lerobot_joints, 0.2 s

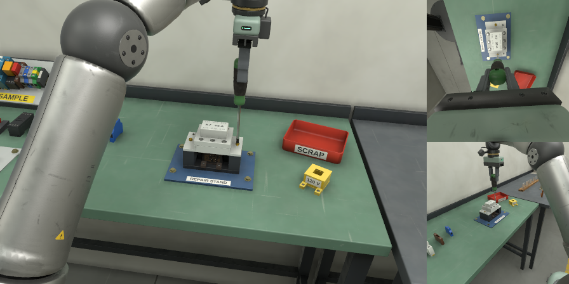R joints 19 32 -10 52 5 96 62, 577 -234 240, -1 0 -100, 100 2 -1, 31. Torso joints 416. Camera -161 -262 535, 84 9 -54, 14 -99 4
{"j1.pos": 18.6, "j2.pos": 32.1, "j3.pos": -9.7, "j4.pos": 52.3, "j5.pos": 5.2, "j6.pos": 96.4, "j7.pos": 62.5, "grip.pos": 28, "t1.pos": 416.3}

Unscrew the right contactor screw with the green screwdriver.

{"j1.pos": 21.2, "j2.pos": 31.5, "j3.pos": -4.4, "j4.pos": 53.6, "j5.pos": 2.2, "j6.pos": 95.0, "j7.pos": 33.6, "grip.pos": 20, "t1.pos": 416.0}
